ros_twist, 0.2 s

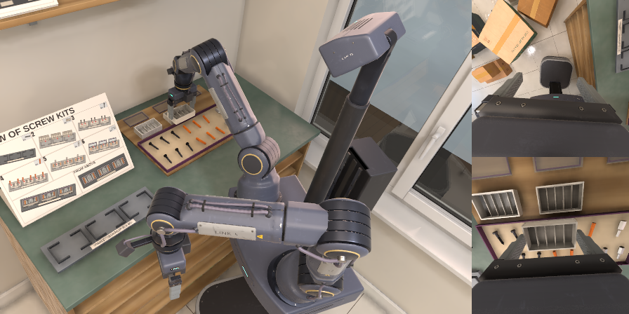R 182 -672 98, 1 -1 -100, -91 -41 -1, 100. L 429 117 319, 0 0 -100, 0 -100 0, 110. Base. Camera 535 535 1135, -33 -62 -71, -93 34 13

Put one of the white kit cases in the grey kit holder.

right_twist: {linear: {x: 0.177, y: 0.173, z: -0.002}, angular: {x: -0.04, y: -0.04, z: 0.00}}
right_gripper: {position: 0.090}
left_twist: {linear: {x: 0.000, y: 0.000, z: 0.000}, angular: {x: 0.00, y: 0.00, z: 0.00}}
left_gripper: {position: 0.110}
cmd_vel: {linear: {x: 0.000, y: 0.000}, angular: {z: 0.00}}
